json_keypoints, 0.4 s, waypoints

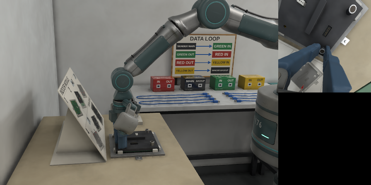R 723 -8 37, 0 0 -100, -27 96 0, 15. Base. Camera 822 932 498, -16 -95 -27, -99 16 2
{"arm": {"points": [723.3, -8.3, 157.0, 727.6, -24.8, 37.0, 718.3, 8.5, 37.1]}, "base": [0.0, 0.0, 0.000]}

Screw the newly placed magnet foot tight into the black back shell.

{"arm": {"points": [727.1, -9.2, 156.6, 715.6, -28.0, 36.6, 738.6, 10.1, 36.6]}, "base": [0.2, -0.2, 0.000]}
